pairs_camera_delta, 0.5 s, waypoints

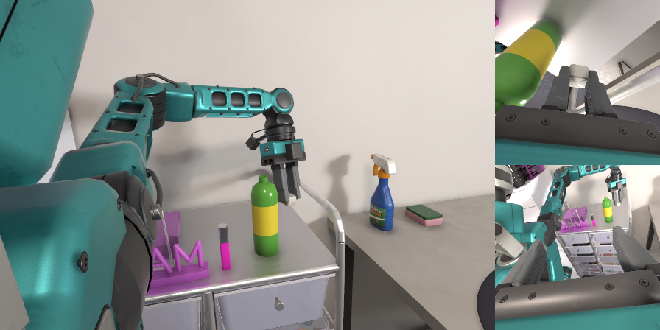R 166 -40 13, -46 1 89, 89 -4 46, 94. L 93 68 680, 13 99 0, 80 -11 60, 25. Camera 357, -6 -96 -26

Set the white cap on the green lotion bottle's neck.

R: position x=+0 y=+0 z=+0 | L: position x=-12 y=-74 z=-23 rotation rx=+6.1 ry=-46.6 rz=-5.7 grip=-25
